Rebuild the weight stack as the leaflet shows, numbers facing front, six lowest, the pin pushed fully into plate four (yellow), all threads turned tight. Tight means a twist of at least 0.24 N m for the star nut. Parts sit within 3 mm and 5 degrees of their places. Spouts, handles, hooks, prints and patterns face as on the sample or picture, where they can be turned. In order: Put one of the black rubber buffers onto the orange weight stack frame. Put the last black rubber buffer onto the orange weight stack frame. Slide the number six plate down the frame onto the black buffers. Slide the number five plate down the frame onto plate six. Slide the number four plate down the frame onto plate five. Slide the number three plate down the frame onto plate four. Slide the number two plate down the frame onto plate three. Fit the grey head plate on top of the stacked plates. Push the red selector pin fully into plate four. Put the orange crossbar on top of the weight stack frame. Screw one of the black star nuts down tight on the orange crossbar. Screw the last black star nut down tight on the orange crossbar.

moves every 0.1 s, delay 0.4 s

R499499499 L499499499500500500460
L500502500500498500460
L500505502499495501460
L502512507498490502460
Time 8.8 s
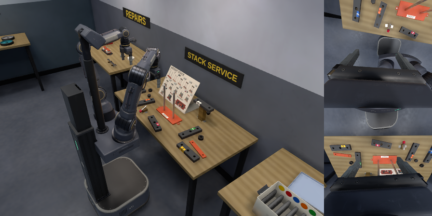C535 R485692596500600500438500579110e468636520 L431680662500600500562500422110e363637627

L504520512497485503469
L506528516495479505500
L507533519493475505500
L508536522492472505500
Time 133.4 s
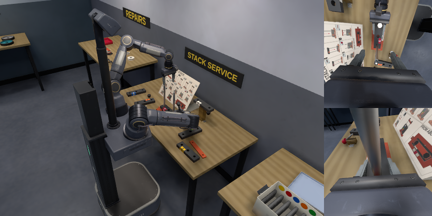C535 R516781634449541576583500555054e545717523 L513714639501600499417500444076e436635645

R499502498498500499522
hold
hold
hold
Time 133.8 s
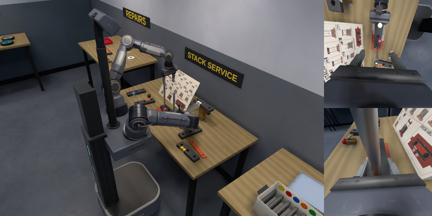C535 R516781634450541576583500555054e545717522 L513714639501600499417500444076e437635645

hold
hold
hold
hold
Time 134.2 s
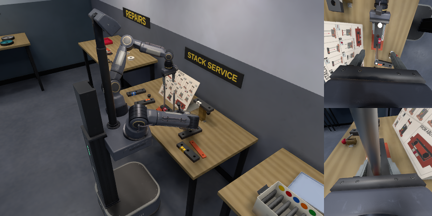C535 R516782634450541576584500555058e545717522 L513714639501600499417500444076e437635645

R502497494500500500500 L497501502500497500500
R507494488 L494504507501494501500
R514491478 L490509513502489501500
R519488469 L487513519502485502500
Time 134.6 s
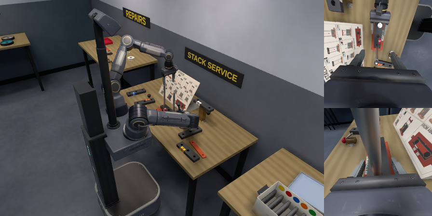C535 R516782634450542576583500555076e545716523 L513714639501600499417500444076e437635645

R523485464e506488465 L483516523502483502500
R523483464 L481517526503482503500
R518483474 L480517527503482503500
R514481485 L479519528502482503500
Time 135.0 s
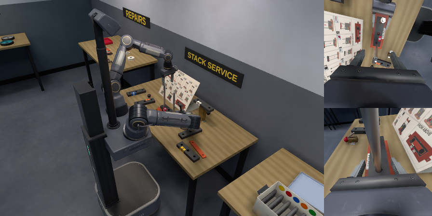C535 R520780628450542576583500555076e546714518 L510717643500600501424500435076e436635645

R510473495 L477523528502482503500
R510465500 L476525526502482503500
R510456502 L476527523502482503500
R509451501 L475530522501482503500
